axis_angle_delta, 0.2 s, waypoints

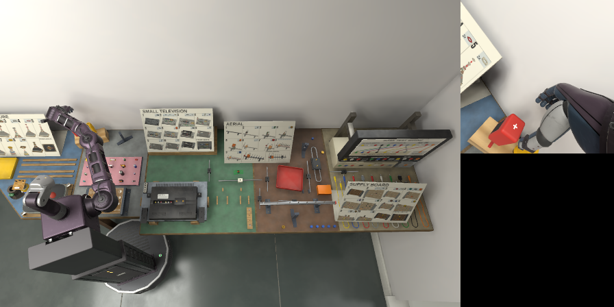R 694 -7 1046, 0 0 -100, 100 -7 0, 66, tips 12 0 104, 17 78 106, 3 78 105, -11 80 102, -23 80 90. Base. Camera -479 -549 2472, 40 -16 -90, -35 -94 1

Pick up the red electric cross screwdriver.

position: -0.4 0.5 -1.2; gripper: 6.6; thumb: 0.0 0.0 -0.1; index: 0.0 0.0 0.0; middle: 0.0 0.1 -0.1; ring: 0.0 0.0 0.0; little: 0.0 0.0 0.0
base: 0.0 0.0 0.0
